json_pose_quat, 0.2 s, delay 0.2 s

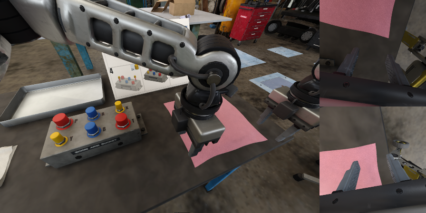R 344 -344 62, 0 0 -100, -95 -32 0, 55. L 285 -71 94, 0 0 -100, -96 -28 0, 55. Base. Head 0 45. Camera 121 0 382, 71 0 -71, 0 -100 0
{"right": {"position": [0.344, -0.344, 0.062], "rotation": [0.001, 0.814, -0.581, 0.000], "gripper": 0.055}, "left": {"position": [0.285, -0.071, 0.094], "rotation": [0.001, 0.800, -0.600, -0.001], "gripper": 0.055}, "base": [0.000, 0.000, 0.000], "head": [0.000, 0.784]}

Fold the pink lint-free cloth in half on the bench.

{"right": {"position": [0.344, -0.345, 0.062], "rotation": [0.000, 0.814, -0.581, 0.000]}, "left": {"position": [0.269, -0.123, 0.063], "rotation": [0.003, 0.814, -0.580, -0.001]}}
